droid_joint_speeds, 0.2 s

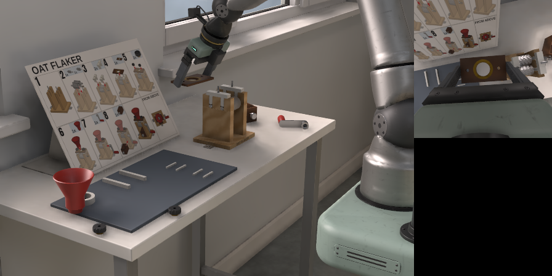R joints 37 21 34 105 -24 29 -163, 619 -91 206, 49 -6 -87, -12 -99 0, 103. Torso joints 515. Camera -352 1343 647, 51 -79 -33, -84 -55 1

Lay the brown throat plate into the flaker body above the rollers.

[1.13, 0.27, 0.87, -0.13, -0.17, 0.16, -0.54, 0.11, 0.002]
